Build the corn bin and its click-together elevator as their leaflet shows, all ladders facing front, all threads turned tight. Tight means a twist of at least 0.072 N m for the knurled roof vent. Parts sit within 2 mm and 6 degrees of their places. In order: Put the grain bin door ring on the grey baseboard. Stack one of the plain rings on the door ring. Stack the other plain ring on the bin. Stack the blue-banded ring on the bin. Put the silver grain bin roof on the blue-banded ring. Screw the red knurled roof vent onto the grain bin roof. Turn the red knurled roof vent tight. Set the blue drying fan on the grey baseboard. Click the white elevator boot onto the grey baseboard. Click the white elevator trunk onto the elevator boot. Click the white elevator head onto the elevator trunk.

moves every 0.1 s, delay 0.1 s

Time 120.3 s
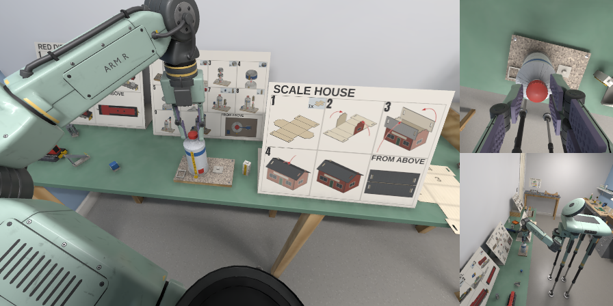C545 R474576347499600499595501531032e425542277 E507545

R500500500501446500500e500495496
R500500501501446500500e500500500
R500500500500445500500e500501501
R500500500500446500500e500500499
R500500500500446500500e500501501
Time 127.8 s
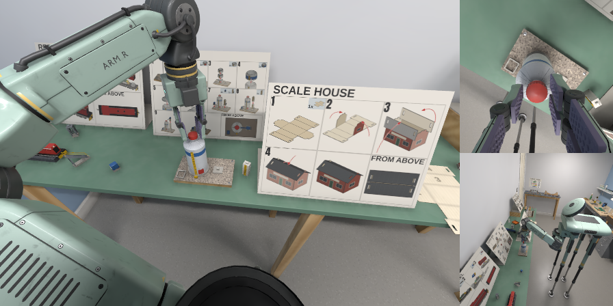C545 R474577347499600500585501553032e425541276 E507545

R500501500500444500500e500500500
R500500500501445500500e499501500
R500500500501444500500e499501500
R500500500500445500500e501498499
R500500501500444500500e500501501
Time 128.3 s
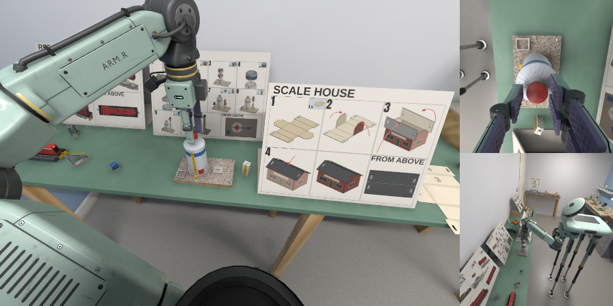C545 R474577347499600500499500600032e425541276 E507545

R500500500500445500500e500500500
R500500500500444500500e500500500
R500500500500444500500e499504502
R501500500501444500500e499503501
R500500500501445500500e499501500
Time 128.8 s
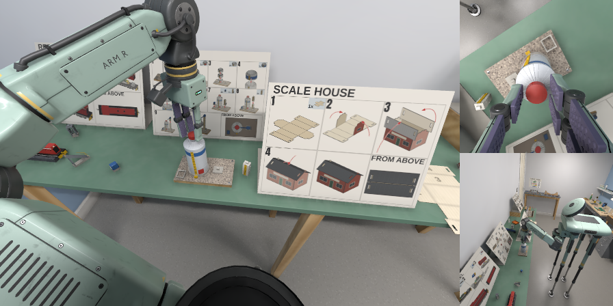C545 R475577347499600500410500543032e425541276 E507545

R500500500500444500500e500501501
R500500500500444500500e501499500
R500500500500445500500e500501501
R500499500500444500500e500499499
R500500500500444500500e500500500
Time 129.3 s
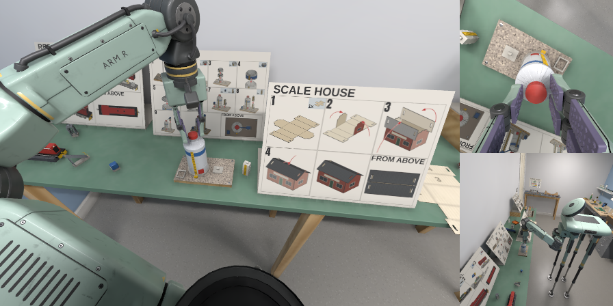C545 R475576347499600500416499446032e425541276 E507545

R500500500501444500500e499501500
R500500500501445500500e500499499
R500500500500446500500e500501500
R500500500500445500500e501499500
R500500500500444500500e501496498
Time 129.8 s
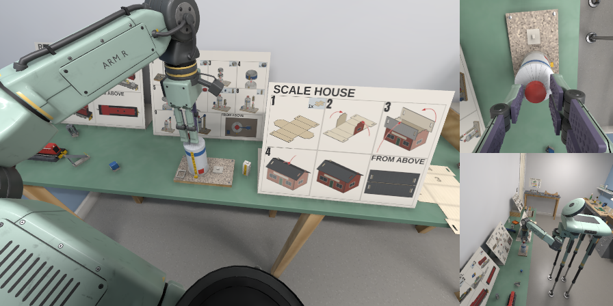C545 R475576347499600500501500400032e425541276 E507545

R500500500500448500500e500499499
R500500500500467500500
R500501500500487500500
R500500500
R500500500500500500489
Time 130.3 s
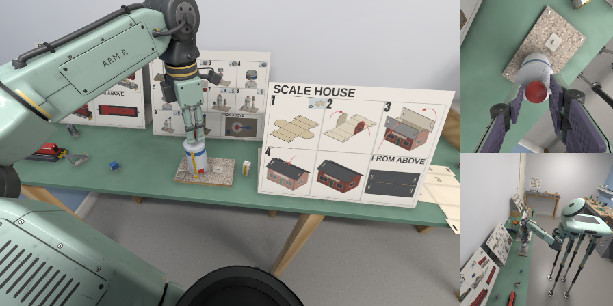C545 R474576347499600500550500413032e426540276 E507545

hold
hold
hold
R500500499500504500500
R500500499500523500500
